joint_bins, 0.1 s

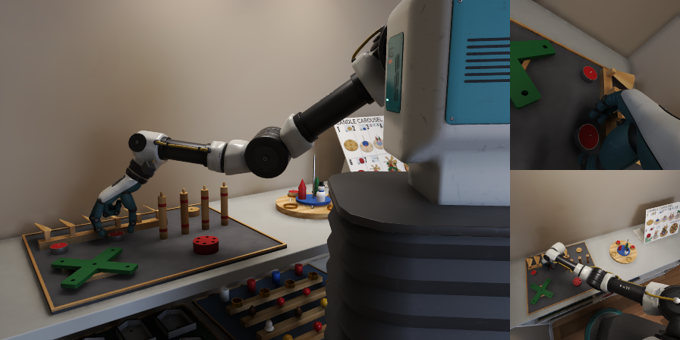R joints 47 13 50 28 -64 -32, 657 -320 854, 0 0 -100, 94 34 0, 51, tips 15 14 125, 24 80 126, 6 80 125, -10 40 66, -21 40 59. Torso joints 377. Base. Camera 228 627 1205, 8 -98 -20, -100 -8 0

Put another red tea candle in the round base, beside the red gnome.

128 128 128 128 129 128 125 127 124 129 128 130 129 128 130 129 129 128 129 128 128 128 128 128 128 128
